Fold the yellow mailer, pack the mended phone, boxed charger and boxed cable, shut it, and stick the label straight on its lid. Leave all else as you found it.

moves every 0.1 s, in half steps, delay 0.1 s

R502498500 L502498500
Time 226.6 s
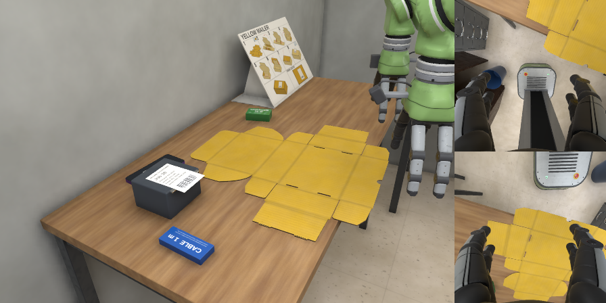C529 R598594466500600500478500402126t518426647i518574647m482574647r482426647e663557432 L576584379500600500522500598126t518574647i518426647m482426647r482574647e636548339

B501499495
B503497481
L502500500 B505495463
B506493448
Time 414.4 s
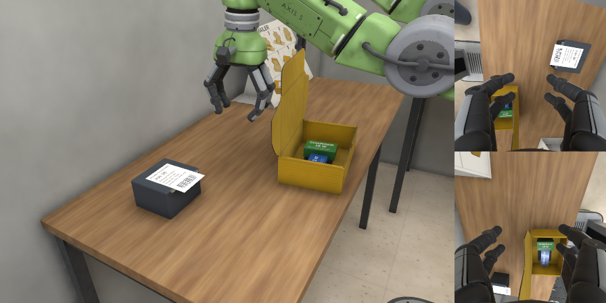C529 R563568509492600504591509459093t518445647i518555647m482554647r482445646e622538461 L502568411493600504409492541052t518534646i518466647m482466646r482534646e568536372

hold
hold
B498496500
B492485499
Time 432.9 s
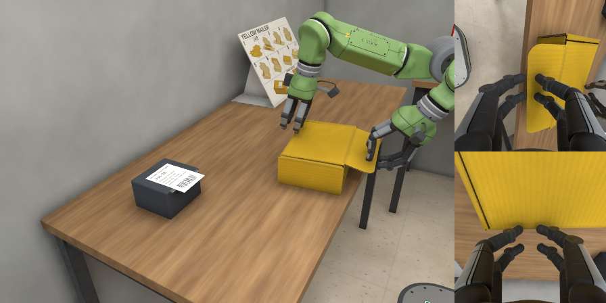C529 R540607473481598509458500409020t518481647i518518647m482519647r482481647e625563457 L584614434446581524426441533014t518515646i518485646m482485647r482515646e629574346

Rt501496501i500508502 L485542505523500552500
Ri500509503 L483532508519500543500
L483518508515500532500
R504522497i500509503 L483500508511500522500r500502502
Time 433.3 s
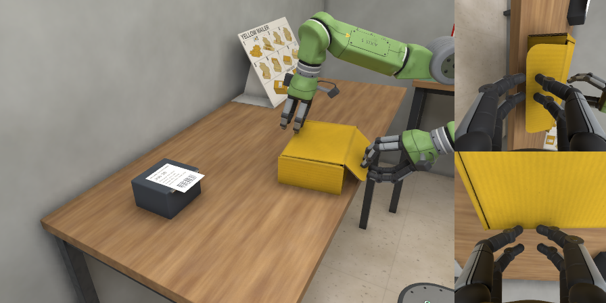C529 R540607473481598509459500409021t518481647i518518646m482519647r482481647e625563457 L581620436423553535452415522014t518515646i518485646m482485647r482513645e624577338

Ri500510503 L483484508508500517500
R502520500 L482470510505500515500r500505503
R502520500 L480462510508500517500i500504500m500504499r500505502
R502520500i500511503 L476456513508500519500m500505499
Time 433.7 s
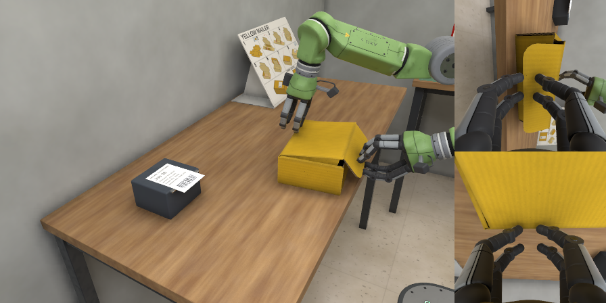C529 R539607473481598509459500409021t518481647i518518646m482519647r482481647e625563457 L579616437417541538463409517017t518514646i518482647m482481647r482513646e623578338

R502522500 L472452514508498519500i500505499m500506498r500505502
R502522500 L465452518508498519500i500505498r500505502
R502522500 L461456518508498521500i500505498m500505498
R500524500i500512503 L463468518508500519500i500505499m500505499r500504502
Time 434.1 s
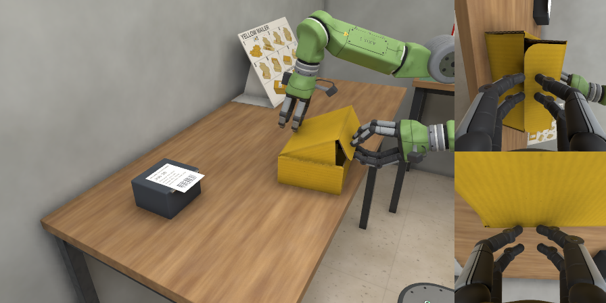C529 R539606474481598509459500409021t518481647i518518646m482519647r482481647e624562457 L573606440413527541475404511014t518515646i518484647m482484646r482515647e625578338

L468482515506500511500
Rt501497501 L478492511499498496500
L487498507493498485500i500501500m500499500
Rt501498501 Li500498500m500497501
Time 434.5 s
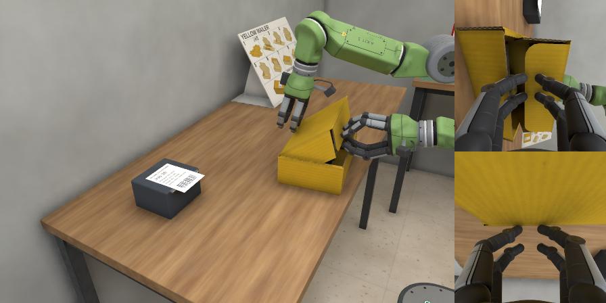C529 R538607474481598509459500409024t518480647i518520646m482519647r482481647e624562457 L568603442412523541478403509010t518515646i518488646m482488646r482516647e627579340

Ri500509503 L496500501497500495500i500497500r500502501
hold
Rt501499501i500508504
Lr500501500
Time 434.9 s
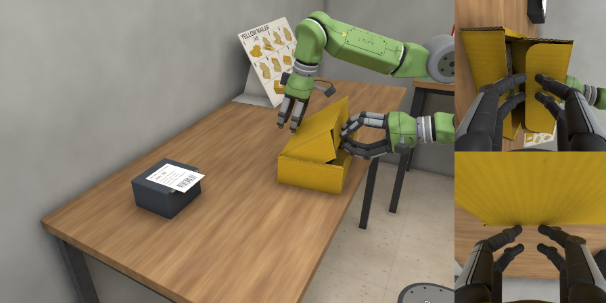C529 R538607474481598509459500409025t519480647i518521647m482519647r482481647e624562457 L568603442413528541475404511013t518515646i518486646m482486647r482516647e627578340

hold
R507520496t501500501i500508503 L496502501497498495500r500501500
R509514496i500507503 L498506498486498474500
R511506494 L502510498476498452500r500500501
R522498489 L505512497472498445500r500500501
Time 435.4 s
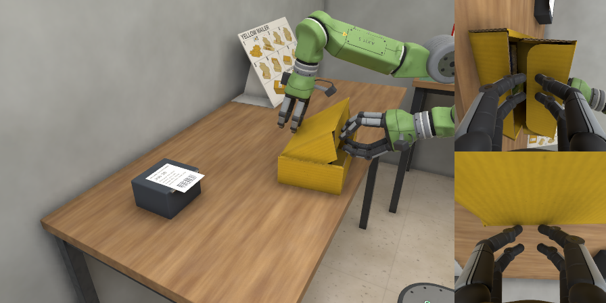C529 R538606474481598509458500409025t519480648i518521648m482519647r482481647e624562457 L568605442417541538463409517013t518514646i518485646m482486647r482516647e628578341

R533490483t500500499i500506501 L509512496475500448500r500500501
R543488479i500504501 L511516496486502470500
R545490478t499501499i500503500 L511520496496500493500i500499501
R543500479500500498500i500501500 L511520496500500502500i500496502m500496501
